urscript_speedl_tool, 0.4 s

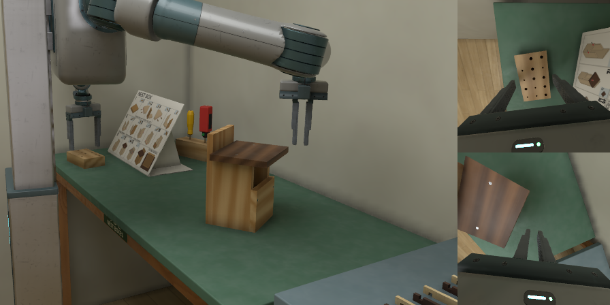R 210 336 1489, 0 100 0, 100 0 -8, 20. L -561 525 2127, 0 100 0, 75 0 66, 101. Base. Camera 599, 1 25 97, 100 -3 0

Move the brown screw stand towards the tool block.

speedl(in_tool([0.000, 0.000, 0.000, 0.00, 0.00, 0.00]), a=5) # right
rq_move(215) # right
speedl(in_tool([0.000, -0.002, -0.141, 0.00, 0.00, 0.00]), a=5) # left
rq_move(54) # left
set_base([0.000, 0.000, 0.000])
